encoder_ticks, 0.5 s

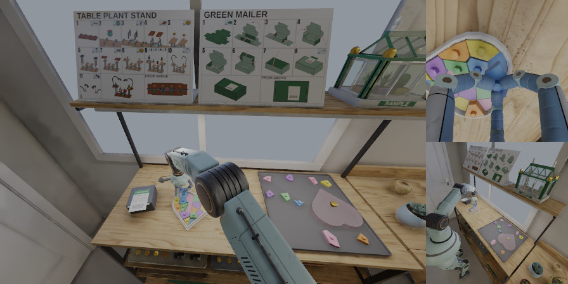R joints -38 59 55 -4 62 53, 521 409 54, -1 -1 -100, 97 -23 0, 9, tips 0 -12 131, 11 7 132, -11 6 132. Torso joints 313. Base. Camera 57 216 722, 81 5 -58, 6 -100 0
1618,2723,2675,2004,2758,2649,9,0,-12,131,11,7,132,-11,6,132,313,0,0,2048

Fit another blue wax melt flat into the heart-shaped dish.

1616,2733,2670,2004,2747,2646,0,0,-7,128,2,3,127,-2,3,127,313,0,0,2048
